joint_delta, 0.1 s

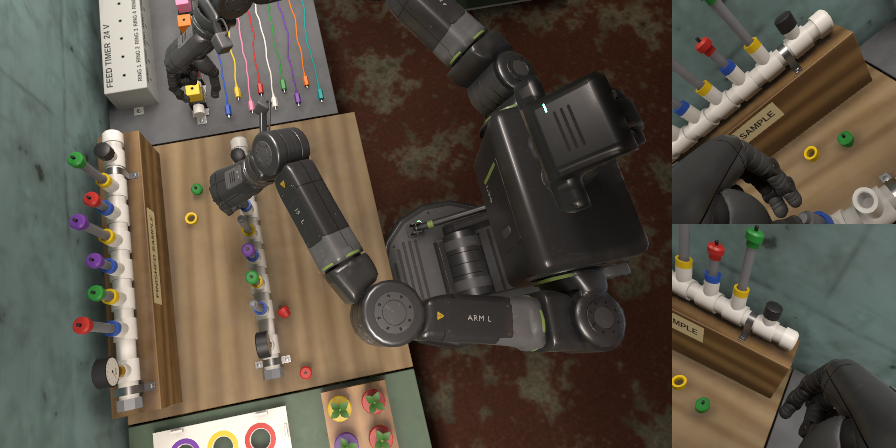R joints 118 56 -92 76 95 -67 26, 634 -339 211, 0 25 -97, 100 -1 0, 25, tips 16 19 124, 15 75 125, 6 44 74, -10 41 66, -21 39 59. L joints 109 -8 -87 63 62 -84 72, 594 -142 144, 0 0 -100, -100 0 0, 4, tips 15 -37 125, 24 -57 126, 6 -56 125, -10 -40 66, -22 -39 59. Torso joints 180. Base. Camera 464 193 991, -6 -27 -96, -98 19 0

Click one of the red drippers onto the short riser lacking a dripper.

Rt500500500m500500500r500500500l500499500 L494502497505495503505499t500500500i500500500m500500500r500500500l500500500 B500500500
